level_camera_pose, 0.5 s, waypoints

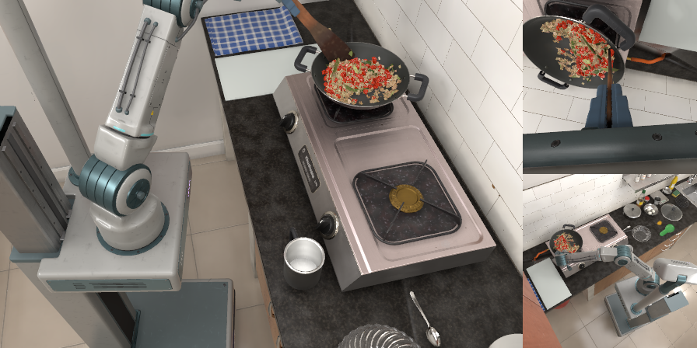R 84 753 1146, 60 80 2, -35 23 91, 4. Base. Camera 1100, 0 79 61, 100 1 0
R521688537560580502465523591004 B500500500

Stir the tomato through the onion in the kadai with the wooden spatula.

R529693516559581503465523591000
